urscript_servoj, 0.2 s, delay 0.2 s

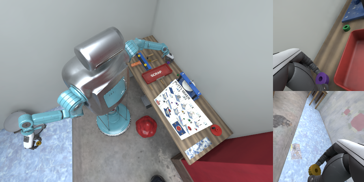R joints -10 -1 122 115 41 -95 -42, -104 -571 106, 0 1 -100, 42 -91 -1, 13, tips 15 27 124, 15 65 125, 7 45 63. L joints 150 129 -143 59 76 -36 -22, 208 752 22, 2 1 -100, -81 -59 -2, 12, tips 15 -28 124, 15 -68 125, 6 -44 69. Torso joints 423. Base. Camera 429 -267 1107, -23 41 -88, 79 61 8
servoj([-0.1799, -0.0200, 2.1288, 2.0146, 0.7201, -1.6581, -0.7257]) # right
rq_move(221) # right
set_thumb([0.015, 0.027, 0.124]) # right
set_index([0.015, 0.065, 0.125]) # right
set_middle([0.007, 0.045, 0.063]) # right
servoj([2.6243, 2.2578, -2.4872, 1.0350, 1.3343, -0.6303, -0.3850]) # left
rq_move(223) # left
set_thumb([0.015, -0.028, 0.124]) # left
set_index([0.015, -0.068, 0.125]) # left
set_middle([0.006, -0.044, 0.069]) # left
set_torso([0.423])
set_base([0.000, 0.000, 0.0000])

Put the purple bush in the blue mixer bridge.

rq_move(255) # right
set_thumb([0.017, 0.042, 0.121]) # right
set_index([0.017, 0.051, 0.121]) # right
servoj([2.5309, 2.2381, -2.4269, 1.1460, 1.2908, -0.6629, -0.2654]) # left
rq_move(255) # left
set_thumb([0.017, -0.042, 0.120]) # left
set_index([0.017, -0.054, 0.121]) # left
set_middle([0.006, -0.044, 0.065]) # left
set_base([0.000, 0.000, 0.0003])
